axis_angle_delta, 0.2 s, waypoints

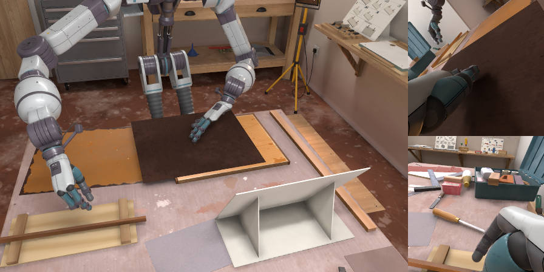R 810 -578 874, 18 42 -89, 94 -33 3, 8, tips 21 38 153, 23 78 155, 9 54 93. L 476 21 742, 18 -12 -98, -36 91 -18, 35, tips 72 -128 91, 38 -177 120, 6 -190 126. Base. Camera 1664 -587 1678, -74 35 -57, 42 91 2

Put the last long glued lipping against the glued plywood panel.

right position: 1.0 -5.0 -0.6; rotation: 0.56 0.70 -0.44 2.3; gripper: 0.8; thumb: 0.0 0.0 0.0; index: 0.0 0.0 0.0; middle: 0.0 0.0 -0.1
left position: -0.1 0.1 -0.9; rotation: 0.90 0.43 -0.03 2.8; gripper: 2.0; thumb: 0.1 0.0 0.0; index: 0.0 0.5 0.6; middle: 0.1 0.7 0.8
base: 0.0 0.0 0.0
